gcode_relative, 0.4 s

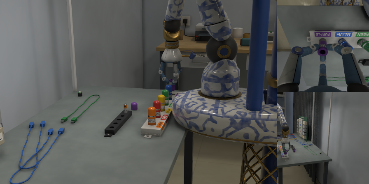R 278 -191 89, -1 -2 -100, 50 87 -2, 22, tips 0 -19 145, 16 9 145, -17 10 145. Base. Camera -12 1344 489, 27 -92 -28, -96 -27 -2

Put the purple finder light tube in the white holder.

G91 G1 X-0.5 Y-1.0 Z-25.7 A0.0 B0.0 C0.0 S7.3
